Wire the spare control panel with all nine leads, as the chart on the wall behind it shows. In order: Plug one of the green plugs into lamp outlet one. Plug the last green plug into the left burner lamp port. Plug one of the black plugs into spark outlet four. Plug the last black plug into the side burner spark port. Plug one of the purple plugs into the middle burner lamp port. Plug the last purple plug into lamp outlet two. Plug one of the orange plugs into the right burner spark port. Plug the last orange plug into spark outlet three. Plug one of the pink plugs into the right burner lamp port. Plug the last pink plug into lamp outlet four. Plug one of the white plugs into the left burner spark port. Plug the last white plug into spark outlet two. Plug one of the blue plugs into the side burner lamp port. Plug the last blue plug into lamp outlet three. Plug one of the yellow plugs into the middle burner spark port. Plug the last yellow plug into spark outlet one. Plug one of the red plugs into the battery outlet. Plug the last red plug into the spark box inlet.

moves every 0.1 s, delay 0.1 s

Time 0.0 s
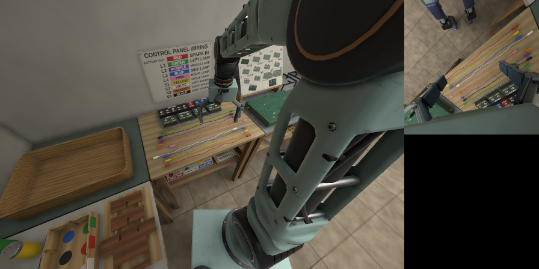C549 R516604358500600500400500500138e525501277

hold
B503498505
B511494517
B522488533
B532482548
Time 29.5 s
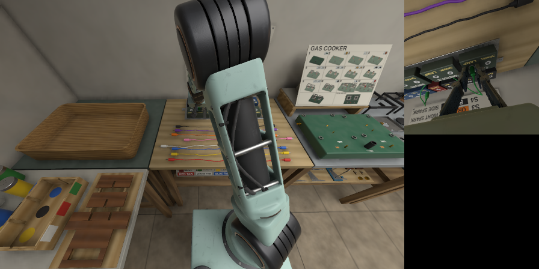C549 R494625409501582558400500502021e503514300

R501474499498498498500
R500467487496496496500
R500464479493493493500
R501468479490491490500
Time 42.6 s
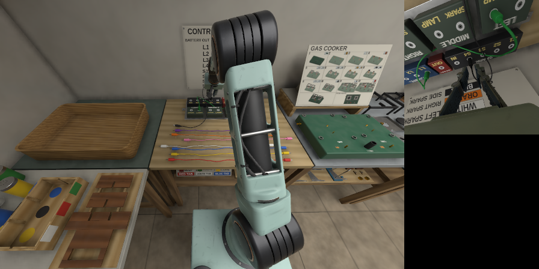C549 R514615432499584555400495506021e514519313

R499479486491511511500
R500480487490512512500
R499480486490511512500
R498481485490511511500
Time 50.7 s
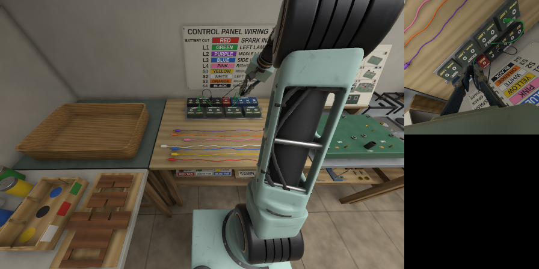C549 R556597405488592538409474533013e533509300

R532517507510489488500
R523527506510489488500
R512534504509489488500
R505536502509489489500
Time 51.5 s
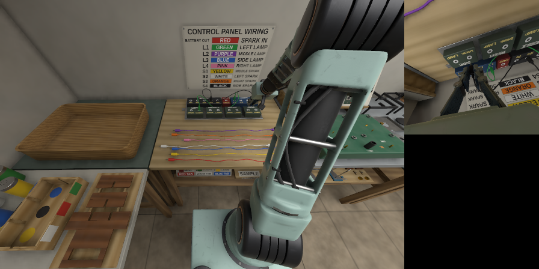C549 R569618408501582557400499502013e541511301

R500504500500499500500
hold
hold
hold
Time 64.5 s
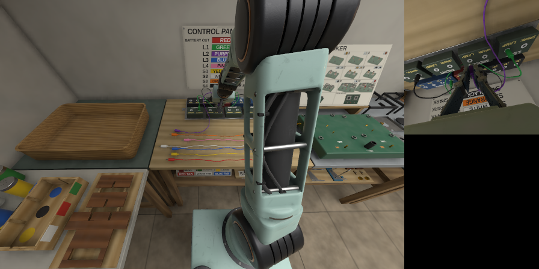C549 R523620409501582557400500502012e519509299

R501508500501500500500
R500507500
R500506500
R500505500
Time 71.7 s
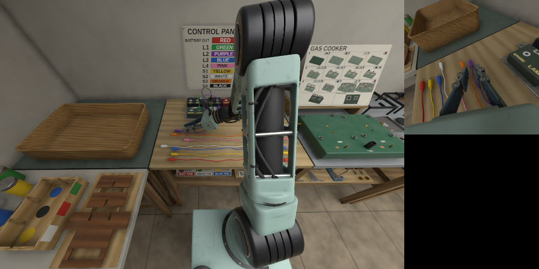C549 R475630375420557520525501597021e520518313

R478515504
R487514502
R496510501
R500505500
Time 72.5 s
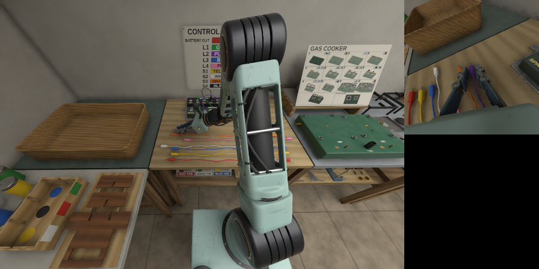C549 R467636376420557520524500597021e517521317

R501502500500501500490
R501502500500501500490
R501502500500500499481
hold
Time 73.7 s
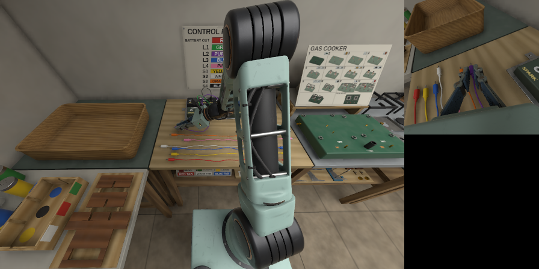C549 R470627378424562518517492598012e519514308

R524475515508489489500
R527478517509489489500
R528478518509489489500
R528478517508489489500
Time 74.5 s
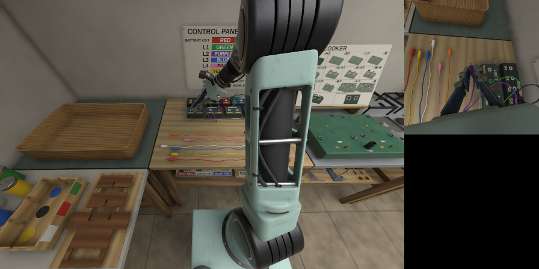C549 R493606392443581514476468592012e521512303

R529483519509489489500
R532486520509489488500
R532489520509489489500
R532492521509489489500
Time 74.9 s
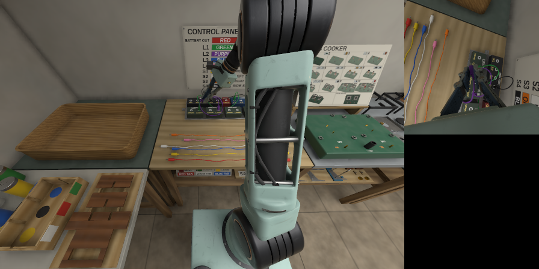C549 R507599400456588516456463582012e522513306

R534493521509489489500
R534496521509489489500
R533498521509489489500
R534499522510489488500
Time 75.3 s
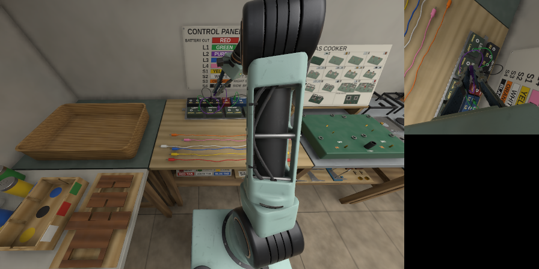C549 R522597409467592521436462567012e524516310

R534500521510489488500
R534500521510489488500
R533500522509490489500
R533500522509490489500
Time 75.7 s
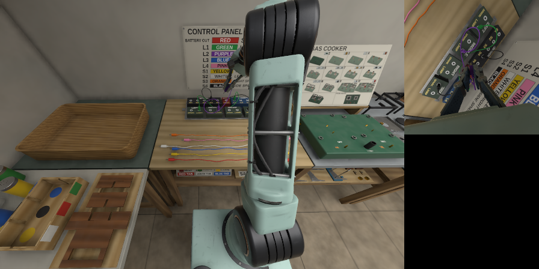C549 R537597418479593529420467550012e527518314

R534500522509489488500
R534501520509489489500
R534502521510489489500
R531509520510490489500
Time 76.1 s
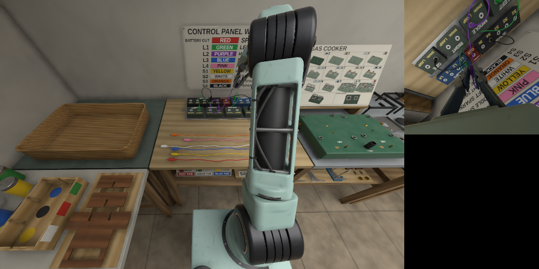C549 R552597427489592539408476531012e531521318

R526518517509490489500
R519529512509489488500
R509534506509489489500e499500499
R503536502509490489500e499499498
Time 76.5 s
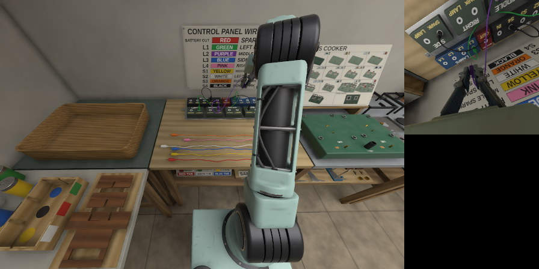C549 R562607433497587549401489513012e533523319

R500531500507492491500
R500525500505495494500
R500517500502497498500
R500510499
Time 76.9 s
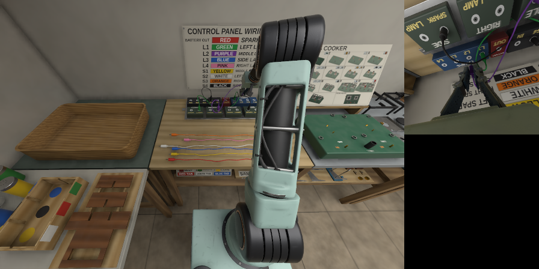C549 R562619434501582557400500502012e535523319

R499504500500500500500
hold
hold
hold
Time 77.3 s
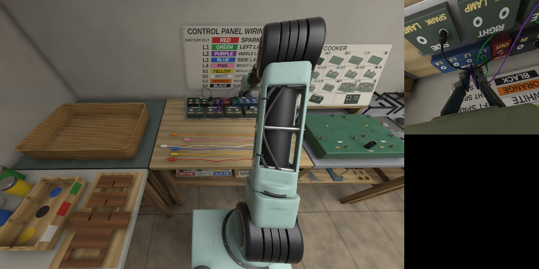C549 R562620434501582557400500501012e535523319

R501503499
R502506498
R502508498
R501506499
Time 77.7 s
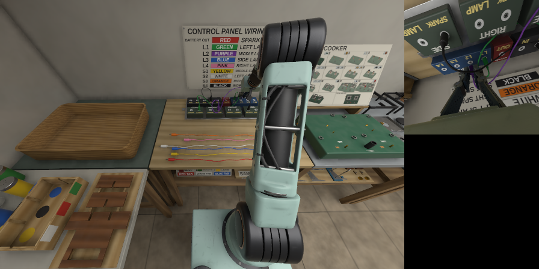C549 R563622433501582557400500502012e536523320

R500505500
R500507500500500500500
hold
hold
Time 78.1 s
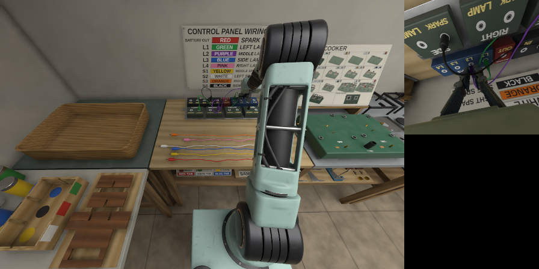C549 R563624433501581558400500501012e537523320

hold
R500508500
R500512499498500500500
R500514499
R500517498497500500500
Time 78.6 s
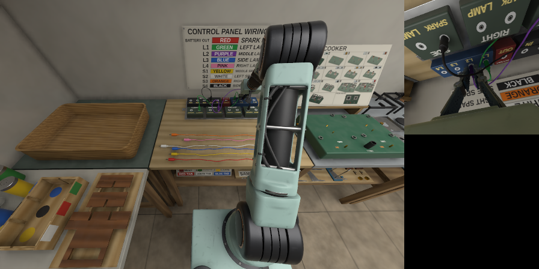C549 R563625434501581558400500501012e538524321

R500517498
R500513499
R500506498498500500500
R500500499499500500500
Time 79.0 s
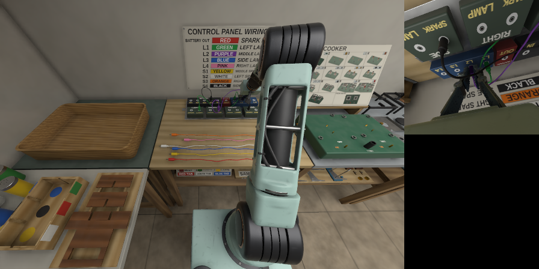C549 R563626434501581558400500502012e538524321

R501499499
hold
R501500499
R501502499
hold
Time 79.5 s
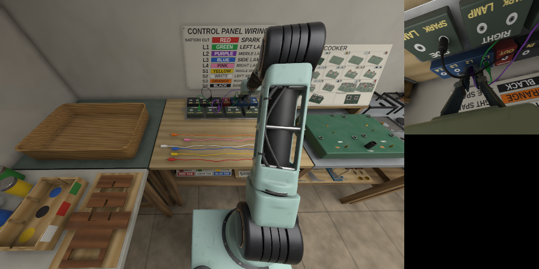C549 R563626433501582558400500501012e538524321

hold
R501502499500500500510
R501502499500500500509
hold
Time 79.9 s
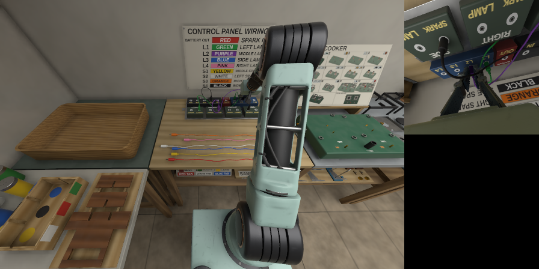C549 R563627433501581558400500501018e538524321

hold
R499496503
R499488509
R499477510498499499500
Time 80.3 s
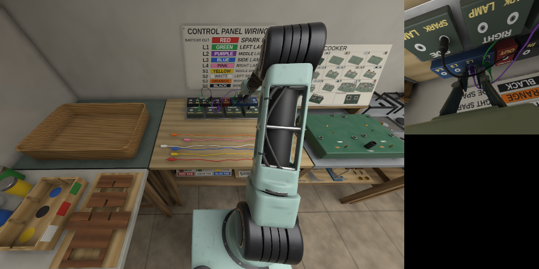C549 R563624435501582558400500501021e537525321

R500467505497497497500
R500463501494494494500
R500465499491491491500
R500471497490490490500
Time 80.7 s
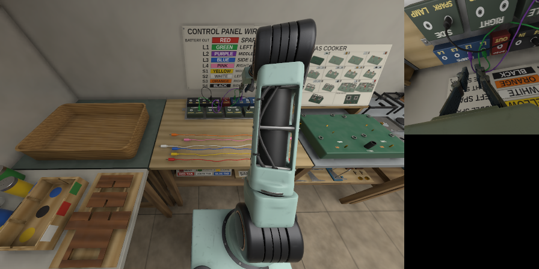C549 R563610436503586550401508492021e533524321

R502472492489490489500
R504477485489490489500
R506485478489490489500
R508493473489489489500
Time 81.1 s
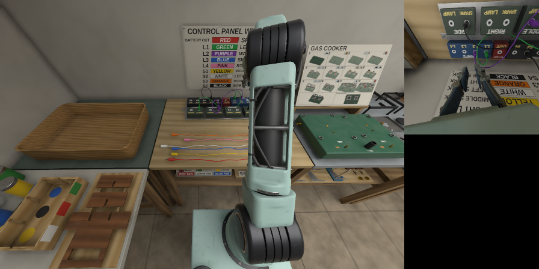C549 R564600430511592537405521475021e530524321

R508498470489489489500
R507500470489490489500e490493493
R507501469488489489500e489494493
R507501470488489489500
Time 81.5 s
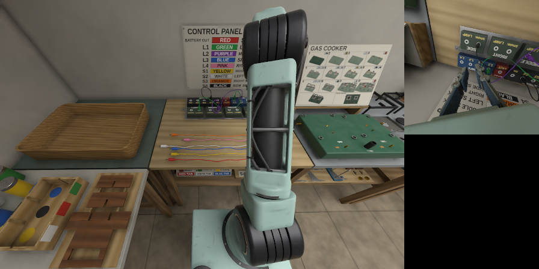C549 R567599417521595524416530455021e526520317

R508503470488490489500
R507504471489490490500
R508504471489490490500
R508505470488489489500
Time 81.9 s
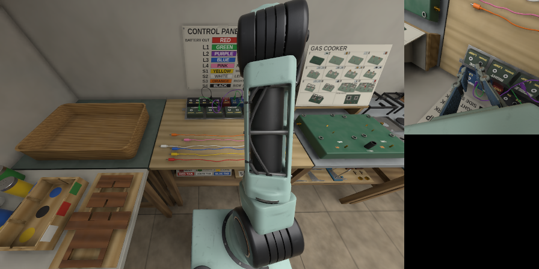C549 R571601403533594512429533438021e523517312

R507506472488490489500
R507508471488490489500
R508509472489490489500
R507510471489489489500
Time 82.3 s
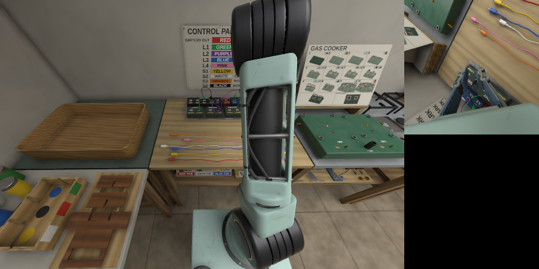C549 R574604391547588503446531422021e519515308

R507511472489489489500
R507511473488490489500
R507513474488490489500
R506515475489490489500
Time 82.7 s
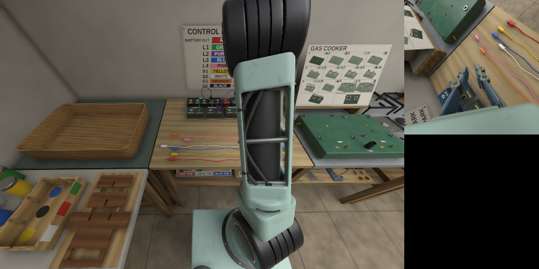C549 R577609379560580497464524410021e515513305

R506517476489490489500e484503499
R506520479489489489500e481507504
R504524482489489489500
R503525486489490489500
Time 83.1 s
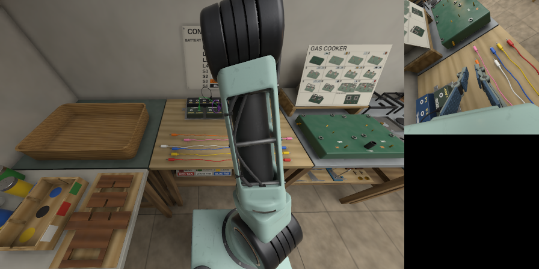C549 R579618370573568496483513402021e507516306

R503525491489490490500
R502525494491492492500
R500521497494495494500
R500515498497497497500
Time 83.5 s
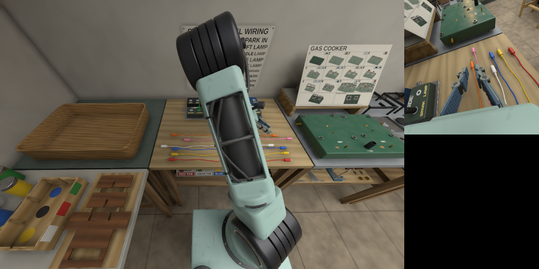C549 R580628367582558497496500400021e500524313

R500507500
R500502500
hold
hold
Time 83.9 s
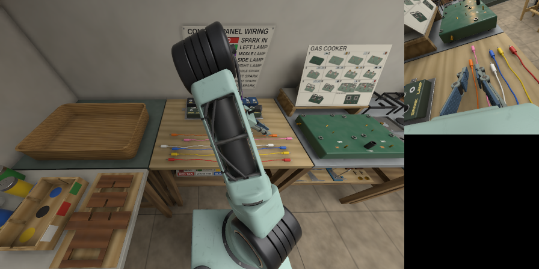C549 R580630366582557497497500400021e499525314

hold
R513501500
R525503500
R528508500
R522513500
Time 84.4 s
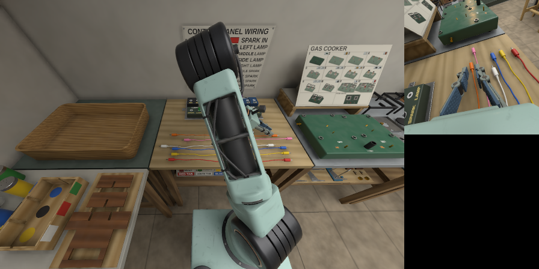C549 R587631366582558497497500400021e501526317

R512513500
R504510500
R500505500
hold
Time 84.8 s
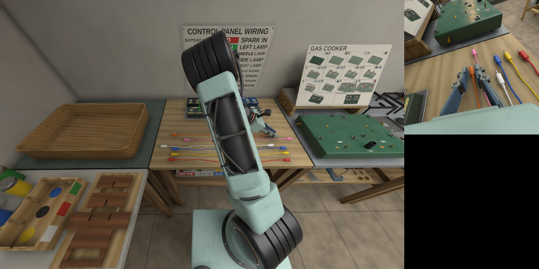C549 R592636366582557497497500400021e502529320

hold
R500501500500499500479
hold
hold
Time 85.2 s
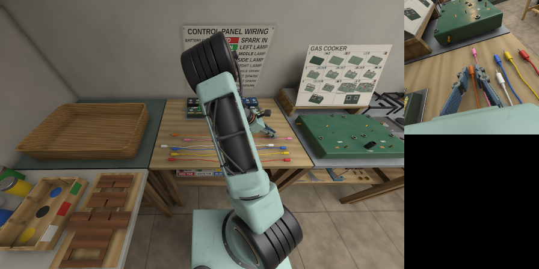C549 R592636366582557498497500400013e501529320

hold
hold
hold
R499495501501501501500
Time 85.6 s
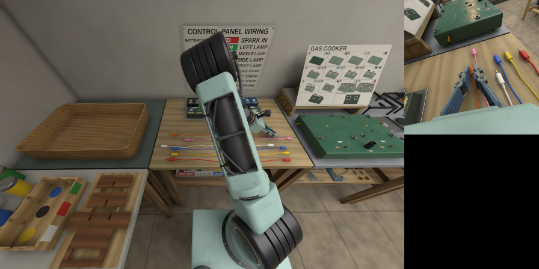C549 R592636366582557498497499400012e501529320

R499486501503503502500
R498478502505505505500
R495474504508508508500
R491475507510510510500
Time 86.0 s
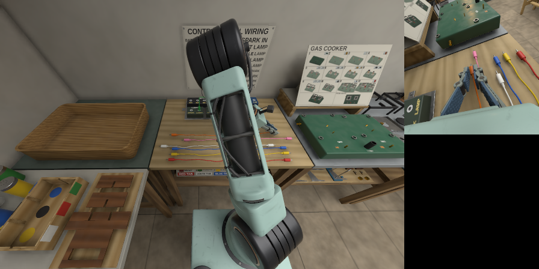C549 R590628367577563497490507401012e507522314

R486478510510511511500
R484481512510511510500
R482484514510510510500
R481485515510510510500
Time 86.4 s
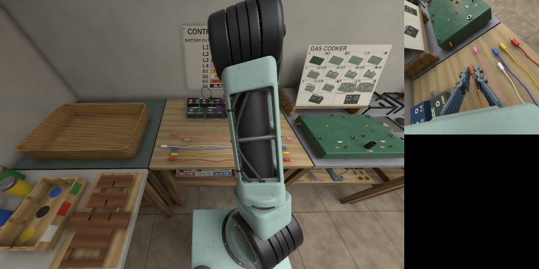C549 R583619372566575496472520406012e513515307

R480485515511510511500
R480486515511510511500
R480486515510510510500
R480486516510511510500
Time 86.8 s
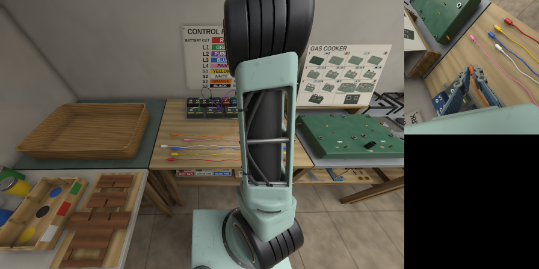C549 R575613379554584500455529415012e517512304

R480485516510511511500
R481485515511510511500
R480486515511510510500
R480486516511510510500
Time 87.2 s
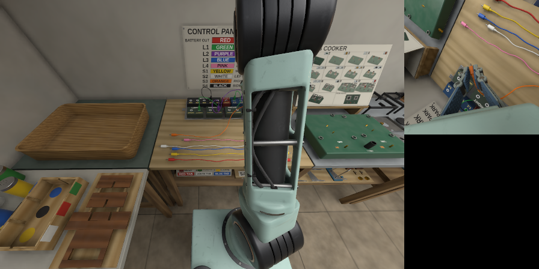C549 R566606386540591507437533429012e519511301

R480487516510510511500
R480487516510510511500
R479487516511510510500
R479488517511510510500
